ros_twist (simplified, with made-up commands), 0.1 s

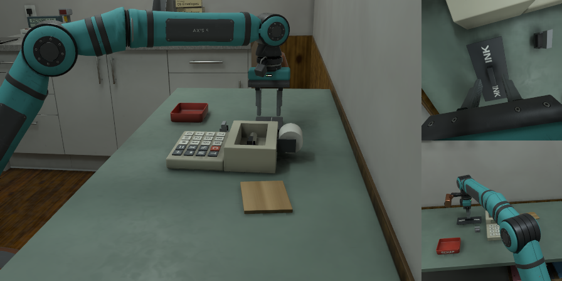R 898 337 55, 0 -1 -100, -100 3 0, 43. Camera 902 -825 412, -14 92 -36, 99 13 -3

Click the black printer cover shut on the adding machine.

twist: {linear: {x: -0.006, y: 0.001, z: -0.087}, angular: {x: 0.04, y: 0.01, z: 0.00}}
gripper: {position: 0.043}
